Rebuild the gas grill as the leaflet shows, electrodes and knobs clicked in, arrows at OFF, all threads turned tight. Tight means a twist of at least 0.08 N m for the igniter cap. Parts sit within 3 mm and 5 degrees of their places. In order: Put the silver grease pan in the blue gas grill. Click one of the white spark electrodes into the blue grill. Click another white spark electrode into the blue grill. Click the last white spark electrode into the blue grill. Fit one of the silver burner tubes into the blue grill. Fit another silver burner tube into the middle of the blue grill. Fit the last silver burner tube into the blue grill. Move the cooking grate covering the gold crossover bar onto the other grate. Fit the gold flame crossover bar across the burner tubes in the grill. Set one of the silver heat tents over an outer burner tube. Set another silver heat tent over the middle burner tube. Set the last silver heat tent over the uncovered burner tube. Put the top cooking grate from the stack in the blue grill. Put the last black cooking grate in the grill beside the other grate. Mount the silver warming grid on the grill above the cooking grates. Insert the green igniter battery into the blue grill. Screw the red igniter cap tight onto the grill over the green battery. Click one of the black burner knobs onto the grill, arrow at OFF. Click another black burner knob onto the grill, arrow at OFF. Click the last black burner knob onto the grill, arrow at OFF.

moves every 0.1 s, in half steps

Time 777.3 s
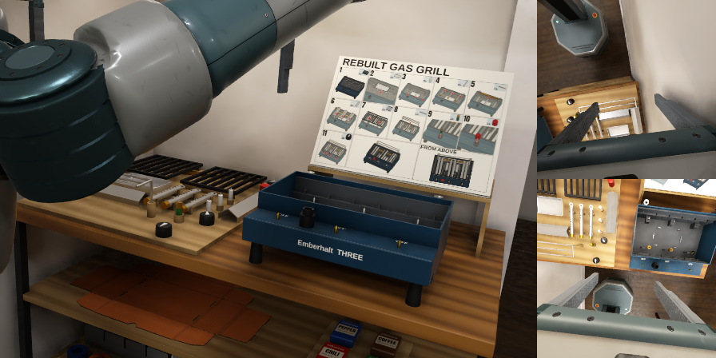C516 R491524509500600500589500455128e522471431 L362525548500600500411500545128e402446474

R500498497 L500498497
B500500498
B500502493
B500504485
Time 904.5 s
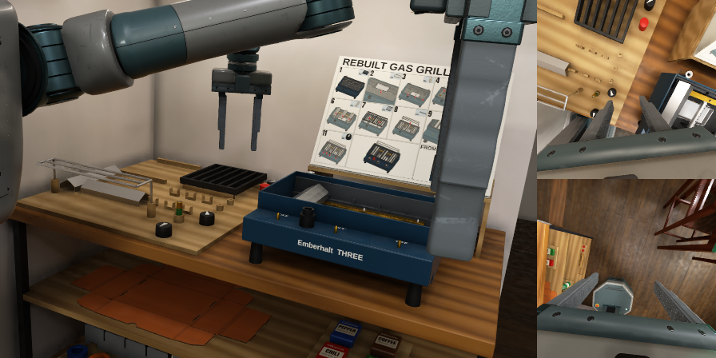C516 R532524338500600500471500404128e460471294 L483564551500600501599500513064e515484471

L372498547500456500500e482494598
L372498547500456500500e476496603
L372496547500456500500e471496606
L372496547501454501500e467500605
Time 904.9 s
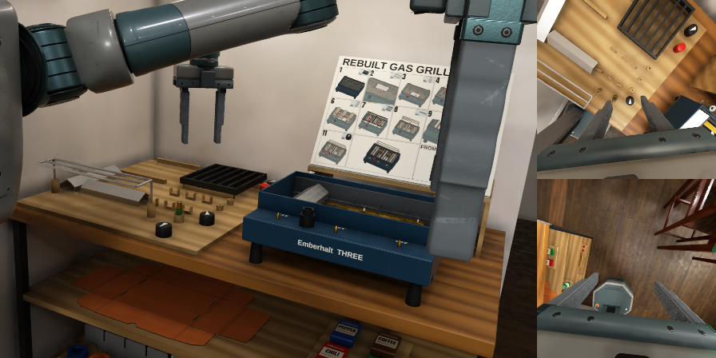C516 R532524338500600500471500404128e460471294 L461564559500600500592499539066e511483490

L373498546501454501500e461506608
L374498547501456501500
L373500549500456500500
L373504549500458500500
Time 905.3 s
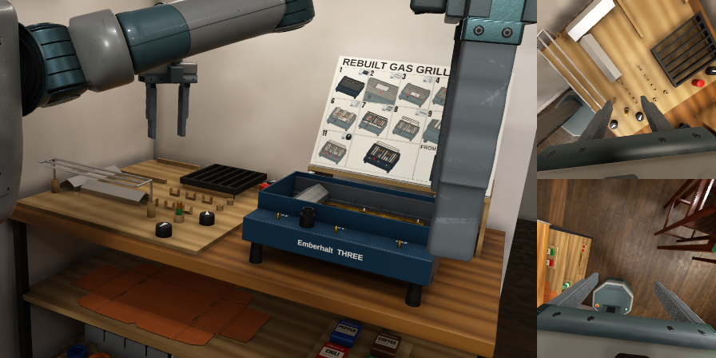C516 R532524338500600500471500404128e460471294 L439564568500600500578499562066e503483511

L373516546500458500500
L376528546501460501500
L384548543501460501500
L396566537501462501500
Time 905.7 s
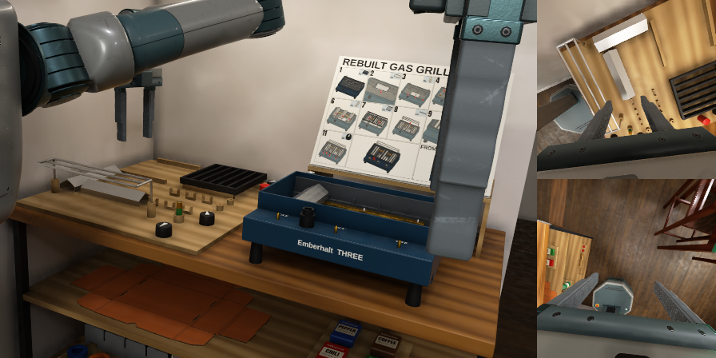C516 R532524338500600500471500404128e460471294 L419570577500600500561500579066e490487531

L417586530500466500500
L438598523500468500500
L462596513501474501500
L480582506501480501500
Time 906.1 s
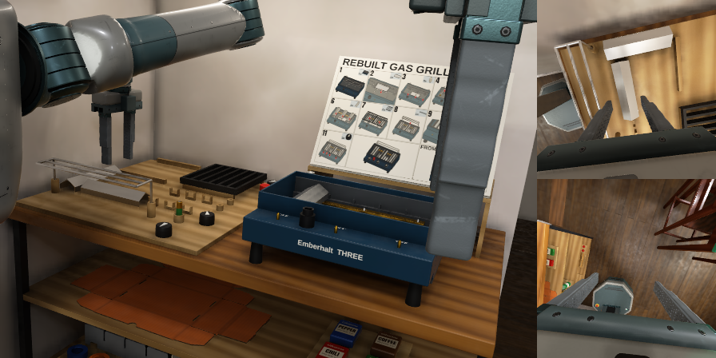C516 R532524338500600500471500404128e460471294 L409587581500600500545500589066e480494543

L490560501503488500500
L496542499
L497522500
L499510499
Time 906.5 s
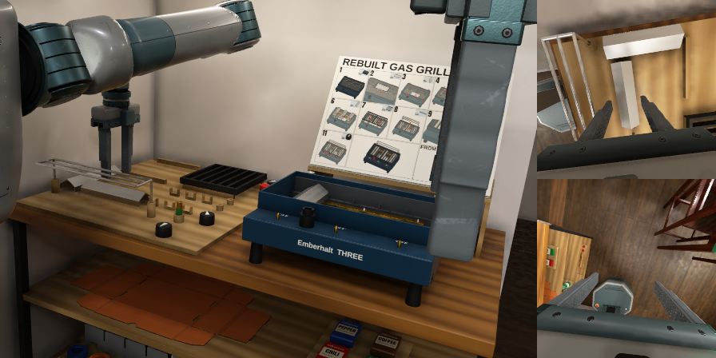C516 R532524338500600500471500404128e460471294 L408594581500600501542499591066e478496545

hold
hold
hold
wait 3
L497516500499500501500
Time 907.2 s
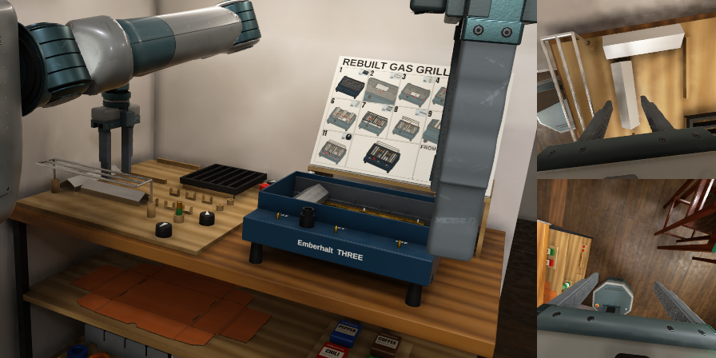C516 R532524338500600500471500404128e460471294 L408595581500600501542499591066e478496545

L496536499
L496552499
L496558499
L499550499
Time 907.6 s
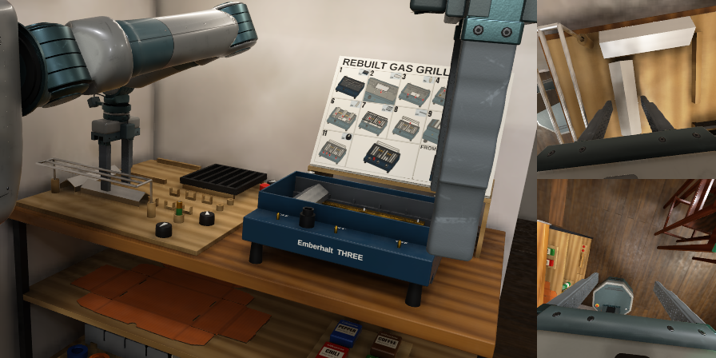C516 R532524338500600500471500404128e460471294 L408604581499600500542500591066e476498547

L499538499
L499520499
hold
L499500499
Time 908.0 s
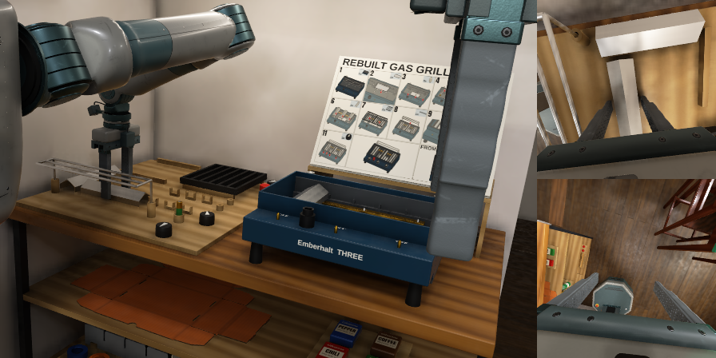C516 R532524338500600500471500404128e460471294 L408608581499600500542500591066e475500548

L499500499500500500460
L499498499500500500460
L499498499499500499460
L497498500499500499490
L497498500500500500490
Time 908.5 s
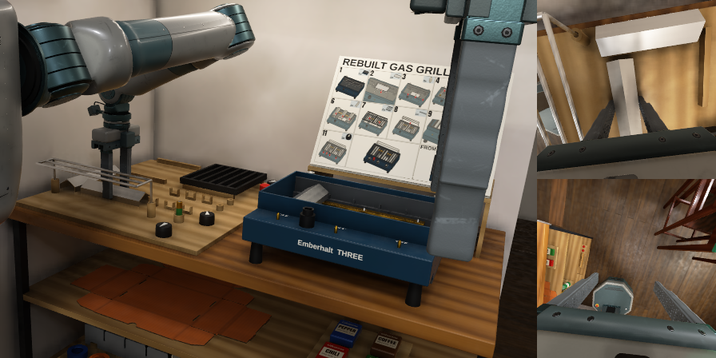C516 R532524338500600500471500404128e460471294 L408608581499600500542501591053e475500548

L496498499500500500490
L497498497
hold
L499498499
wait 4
L499480499
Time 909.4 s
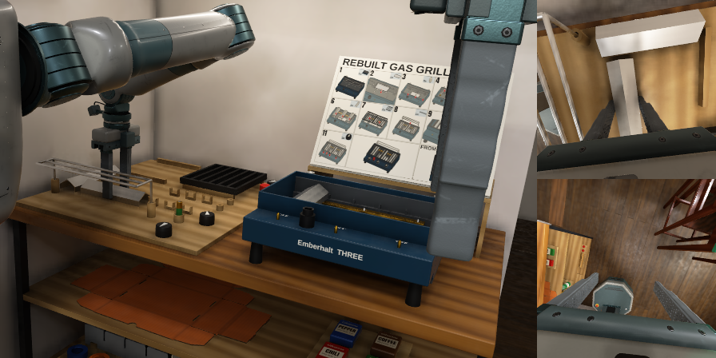C516 R532524338500600500471500404128e460471294 L408608581499600500542501591054e475500548

L499458499501504499500
L504422496500510500500
L514396491500518500500
L531382483500524500500
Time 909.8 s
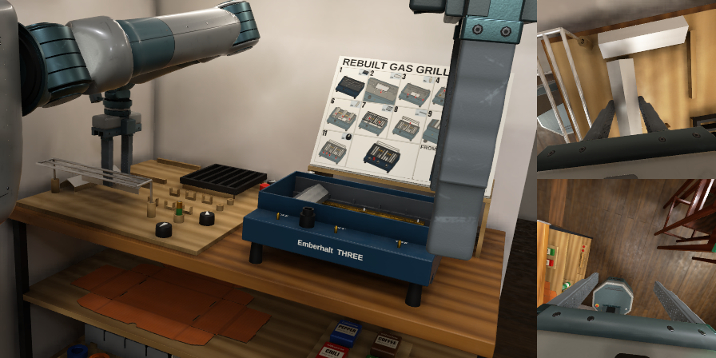C516 R532524338500600500471500404128e460471294 L409597580499600500546500589054e479497545

L549380476499530499500
L572394467499532499500
L590408463499532499500
L606430456500534500500
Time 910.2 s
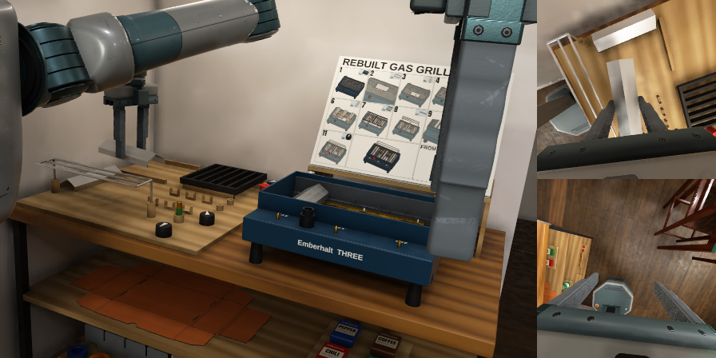C516 R532524338500600500471500404128e460471294 L421578575500600500562500579054e490489532

L616446451500536500500
L621464448499536499500
L626476447499538499500
L626486447499538499500
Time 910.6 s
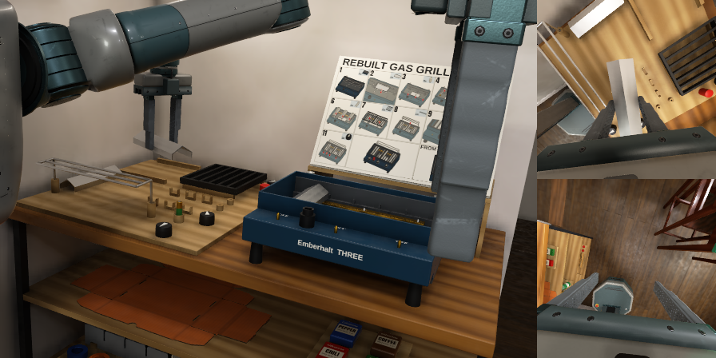C516 R532524338500600500471500404128e460471294 L442571567499600500578500563054e502483512

L626492447499540499500
L626496447499540499500
L627496446500540497500
L627496446500540497500
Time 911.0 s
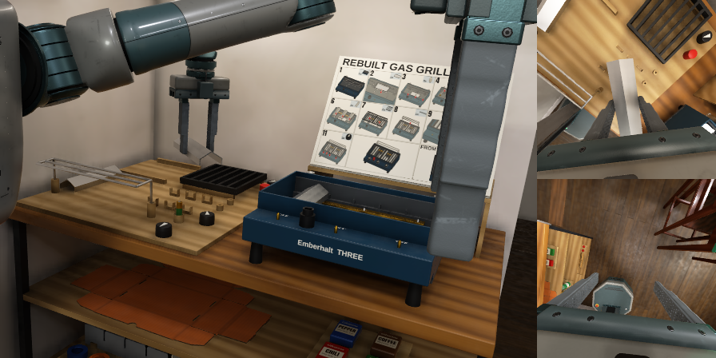C516 R532524338500600500471500404128e460471294 L464570558500600500590500543054e511482491

L627496446499540499500
L627496446500540500500
L627496446500540500500
L627496446500540497500
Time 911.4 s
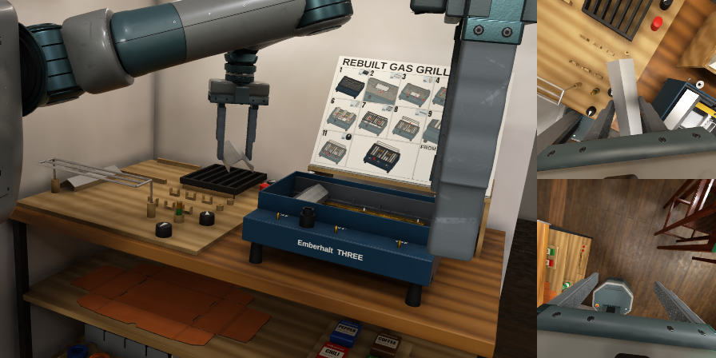C516 R532524338500600500471500404128e460471294 L487570548499600500598501520054e515483471

L627496446500538497500
L627496446500538497500
L627496446499538499500
L627496446499536499500
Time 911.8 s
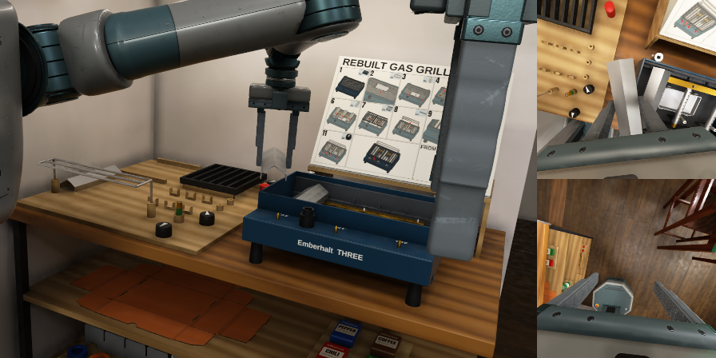C516 R532524338500600500471500404128e460471294 L509570539500600500600500496054e516485456

L627496446499534499500
L627496446500534497500
L626496447500534497500
L623496447500532497500
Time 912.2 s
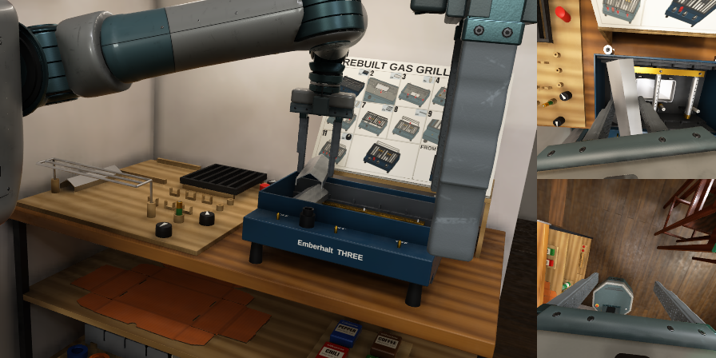C516 R532524338500600500471500404128e460471294 L532570530500600500597500475054e516488448

L617500450500528497500
L596514460500524497500
L569530470500518497500
L538536484500512497500e506524503
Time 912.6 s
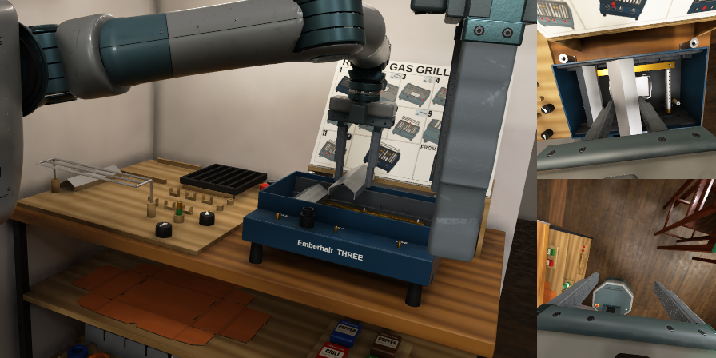C516 R532524338500600500471500404128e460471294 L549573522500600500592500461054e516492445

L516532493
L501518499
L497506500500500500500
hold
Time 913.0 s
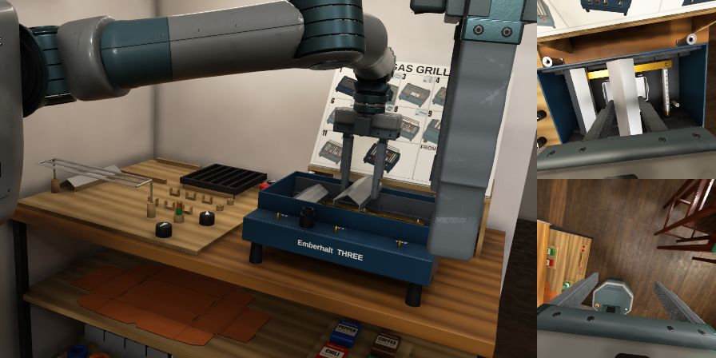C516 R532524338500600500471500404128e460471294 L552577521501600500591499459054e517494445

hold
hold
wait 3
L497510497503500500500
L497524497
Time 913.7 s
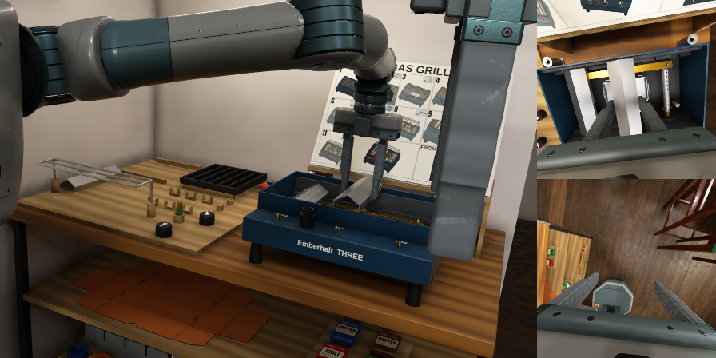C516 R532524338500600500471500404128e460471294 L552578521500600500591500459054e517495445

L497538497
L497542497
L496536499
L497528500
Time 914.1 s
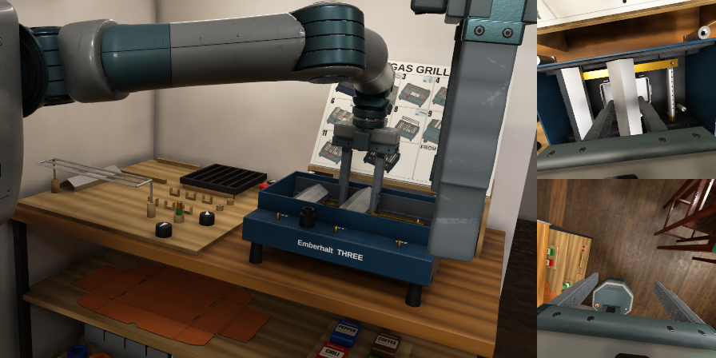C516 R532524338500600500471500404128e460471294 L552585521500600501591500459054e518499445

L497518500
L499514499
hold
hold
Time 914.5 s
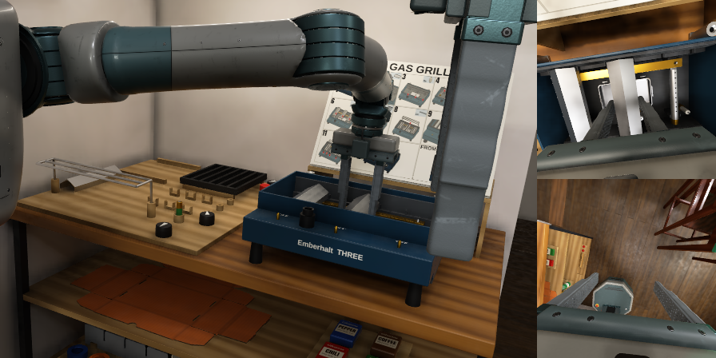C516 R532524338500600500471500404128e460471294 L552588521500600501591500459054e518501445

hold
L496500499500500500510
L496500499500500500508
hold
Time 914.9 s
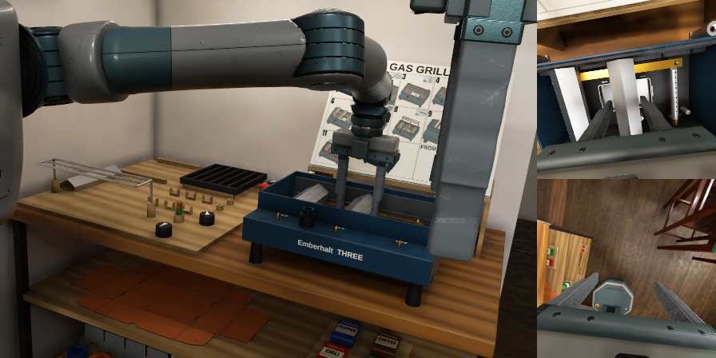C516 R532524338500600500471500404128e460471294 L552589521500600501591500459062e518501445

hold
L497490500
L499476499
L496454501
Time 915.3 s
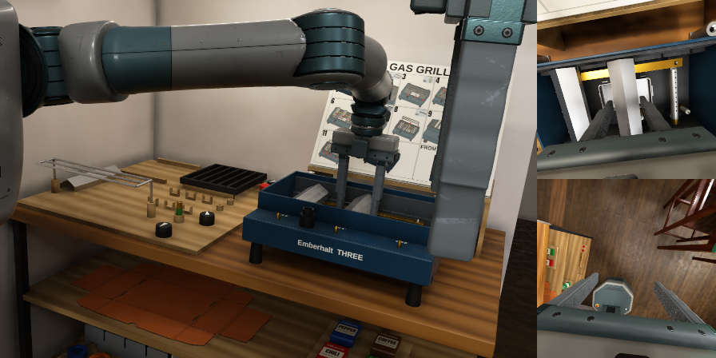C516 R532524338500600500471500404128e460471294 L552588521500600501591500459062e518501445

L489432503
L466420514
L437422530
L407442546
